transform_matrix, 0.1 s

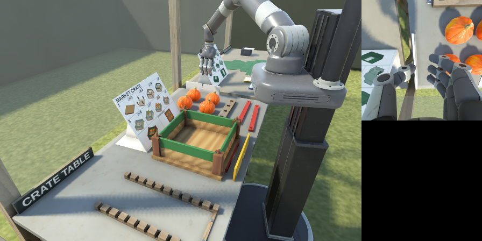R 397 -605 186, -1 -1 -100, 33 94 -1, 30, tips 0 -28 176, 30 25 178, 0 25 178, -30 26 178. Base. Camera 288 934 677, 18 -84 -51, -98 -19 -2
matrix: -0.944 0.330 -0.010 0.397 0.330 0.944 -0.006 -0.605 0.008 -0.009 -1.000 0.186; gripper: 0.030; thumb: 0.000 -0.028 0.176; index: 0.030 0.025 0.178; middle: 0.000 0.025 0.178; ring: -0.030 0.026 0.178
base: 0.000 0.000 0.000

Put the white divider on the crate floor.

matrix: -0.960 0.280 -0.006 0.392 0.280 0.960 -0.025 -0.632 -0.001 -0.026 -1.000 0.144; index: 0.030 0.026 0.178
